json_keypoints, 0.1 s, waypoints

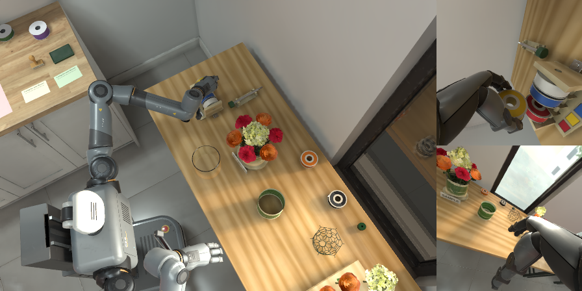R 381 -172 301, 0 1 -100, 100 0 0, 96, tips 17 -13 122, 29 106 123, 6 107 125, -18 107 121. L 544 561 142, -17 69 -71, -97 -26 -1, 69, tips 17 -5 124, 28 -90 125, 6 -91 124, -14 -42 56. Base. Camera 466 -313 1558, 5 37 -93, 97 -23 -4
{"right": {"points": [380.7, -173.3, 420.9, 322.6, -172.5, 300.9, 438.6, -172.5, 300.8], "thumb": [16.8, -12.7, 121.9], "index": [29.1, 106.0, 123.5], "middle": [5.6, 107.0, 124.6], "ring": [-18.0, 106.8, 121.1]}, "left": {"points": [564.3, 478.5, 227.0, 500.4, 549.2, 141.5, 586.7, 572.3, 142.8], "thumb": [16.8, -4.8, 123.8], "index": [27.6, -90.5, 124.6], "middle": [5.6, -90.9, 124.2], "ring": [-13.5, -42.4, 56.2]}, "base": [0.0, 0.0, 0.000]}

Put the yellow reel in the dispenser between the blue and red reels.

{"right": {"points": [381.0, -172.1, 421.2, 322.9, -172.1, 301.3, 438.9, -172.1, 301.2], "index": [29.1, 105.9, 123.5]}, "left": {"points": [562.7, 476.7, 185.8, 505.7, 548.7, 100.0, 577.6, 568.2, 101.0], "thumb": [18.1, -26.0, 122.7], "index": [26.6, -78.8, 124.6], "middle": [5.6, -80.8, 123.2], "ring": [-13.3, -41.5, 56.9]}}
